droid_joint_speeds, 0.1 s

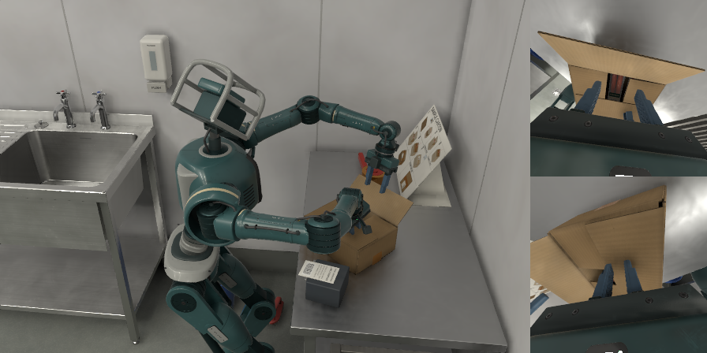R joints 98 24 -106 99 -87 48 125, 476 27 124, 17 44 -88, -74 -53 -41, 21. L joints 107 24 -113 59 -57 90 69, 561 179 199, -17 -12 -98, 63 -78 -1, 60. Torso joints 369. Base. Camera 241 -1377 1174, -4 86 -52, 100 3 -2

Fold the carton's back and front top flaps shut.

[0.00, 0.00, 0.00, 0.00, 0.00, 0.00, 0.00, 0.82, -0.18, -0.28, -0.09, -1.00, -0.29, 0.00, -0.55, 0.46, 0.000, 0.000, 0.000, 0.00]
